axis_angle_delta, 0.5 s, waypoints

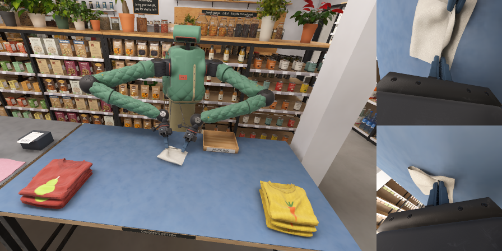R 657 -218 25, 64 9 -76, -74 36 -57, 2. L 710 -119 24, 40 -45 -80, -74 36 -57, 4. Base. Camera 1597 -281 711, -85 18 -49, 18 98 5

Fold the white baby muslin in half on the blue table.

right position: 1.0 -0.4 0.7; rotation: 0.81 0.58 0.11 0.2; gripper: 4.0
left position: 1.0 -0.5 0.7; rotation: 0.38 0.92 -0.14 0.2; gripper: 4.0
base: 0.0 0.0 0.0
